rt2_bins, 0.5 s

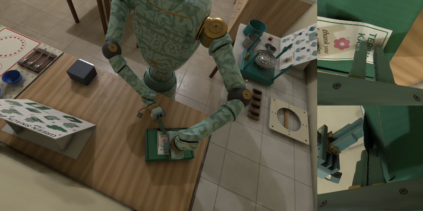R 502 281 853, 55 82 -16, -14 -10 -99, 0. L 571 334 852, 14 -20 -97, 82 58 0, 12. Base. Camera 747 296 1587, -44 -14 -89, -52 85 12

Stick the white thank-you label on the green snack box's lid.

0 128 128 128 128 128 128 227 128 128 128 128 128 128 227 128 128 128
